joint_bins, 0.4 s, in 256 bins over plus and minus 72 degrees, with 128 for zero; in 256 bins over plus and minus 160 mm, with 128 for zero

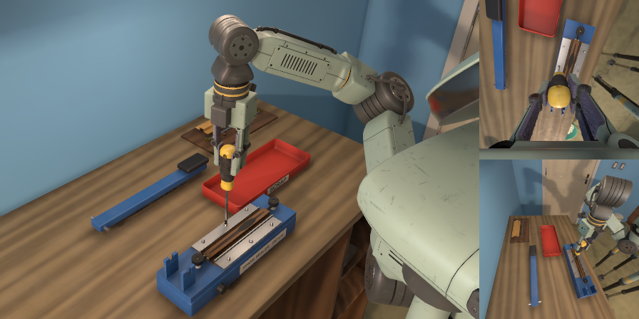R joints 40 111 -56 108 123 -112 -39, 578 130 242, 1 0 -100, -86 -51 -1, 31. Torso joints 604. Base. Camera -90 548 793, 68 -45 -57, -53 -85 4

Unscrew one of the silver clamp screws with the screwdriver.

128 128 128 128 128 128 36 46 128 128 128 128
